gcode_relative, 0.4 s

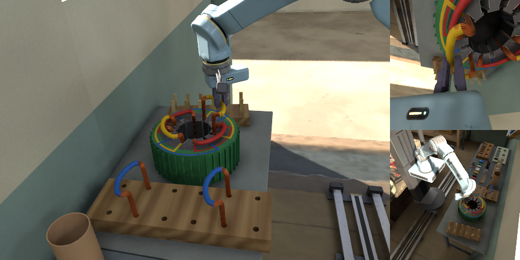R 614 -283 166, -3 -2 -100, 87 49 -4, 10. Base. Camera 475 436 561, 24 -80 -55, -97 -23 -8

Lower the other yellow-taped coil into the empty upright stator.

G91 G1 X0.3 Y-0.1 Z-28.4 A0.0 B0.0 C0.0 S0.0
